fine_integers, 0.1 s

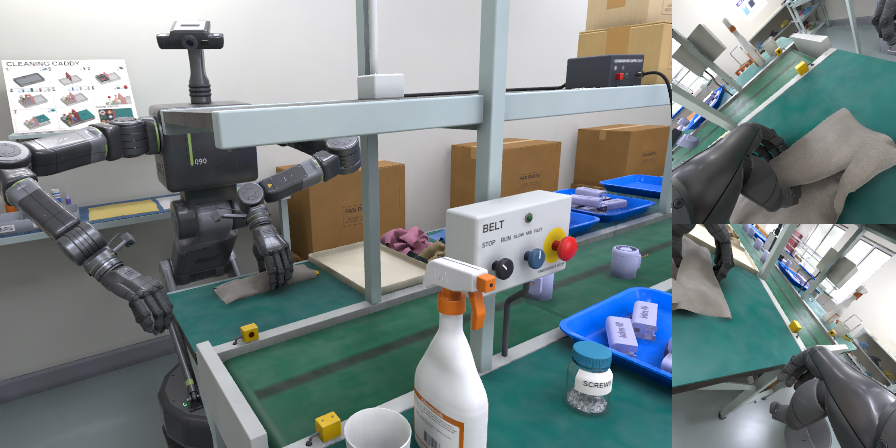R 528 -291 17, 11 11 -99, 73 66 16, 30, tips 15 24 124, 21 69 126, 4 69 125, -12 70 122, -28 72 109. L 453 -2 18, 6 0 -100, -100 0 -6, 51, tips 15 -14 124, 21 -80 126, 4 -79 125, -12 -79 122, -27 -82 110. Base. Camera 1483 -398 461, -83 48 -27, 51 86 -5
52758,-29126,1656,12443,28079,2216,3029,1506,2414,12446,2123,6946,12554,370,6940,12541,-1222,6976,12191,-2802,7154,10922,45270,-174,1783,-21949,21873,-656,5051,1508,-1394,12436,2077,-8006,12575,430,-7884,12532,-1248,-7932,12210,-2713,-8174,10964,0,0,0

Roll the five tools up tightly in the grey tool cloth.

52760,-29126,1651,12443,28080,2215,3026,1501,2410,12447,2121,6951,12552,372,6947,12538,-1261,6902,12181,-2796,7171,10923,44989,-229,1787,-21947,21874,-654,3418,1508,-1794,12437,2077,-7296,12570,429,-7122,12526,-1247,-7184,12205,-2712,-7445,10915,0,-9,1
